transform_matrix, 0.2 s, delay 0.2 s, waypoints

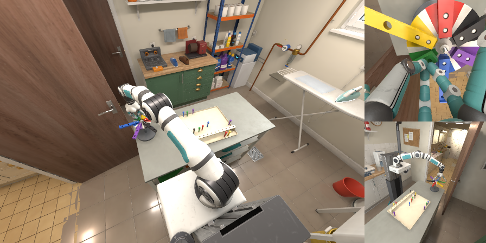R 742 241 207, 0 0 -100, -50 86 0, 2, tips 0 -7 147, 112 -36 130, 7 7 149, -7 8 148, -113 -36 129. Base. Camera 14 159 933, 58 -25 -78, -39 -92 0
matrix: -0.865 -0.502 0.004 0.742 -0.502 0.865 0.002 0.241 -0.005 0.000 -1.000 0.207; gripper: 0.002; thumb: 0.000 -0.007 0.147; index: 0.112 -0.036 0.130; middle: 0.007 0.007 0.149; ring: -0.007 0.008 0.148; little: -0.113 -0.036 0.129
base: 0.000 0.000 0.000

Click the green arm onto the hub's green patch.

matrix: -0.865 -0.502 0.004 0.741 -0.502 0.865 0.002 0.240 -0.005 0.000 -1.000 0.208; gripper: 0.005; thumb: 0.000 0.012 0.136; index: 0.106 -0.034 0.135; middle: -0.008 -0.011 0.140; ring: 0.006 -0.007 0.138; little: -0.107 -0.034 0.134
base: 0.000 0.001 0.000
